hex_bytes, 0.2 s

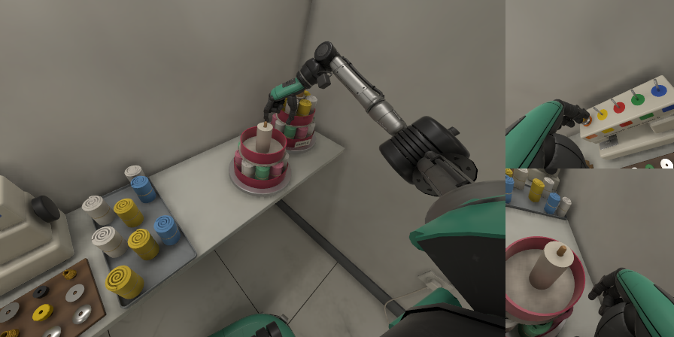R 103 342 565, -1 100 1, -99 -1 10, 36, tips 15 12 124, 15 82 126, 6 43 74, -10 40 66, -21 39 60. L -502 172 17, 0 100 1, 81 1 -58, 96, tips 15 12 123, 21 -106 124, 4 -106 125, -13 -107 122, -28 -104 102. Base. Head -24 39. Camera 512, 4 72 70, 100 -5 0

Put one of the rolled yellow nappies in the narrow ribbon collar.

8028108C28008008009FD800800800800800800800800800800800800800800800800800800800800800000800800800800800800800800800800800800800800800800800800800800
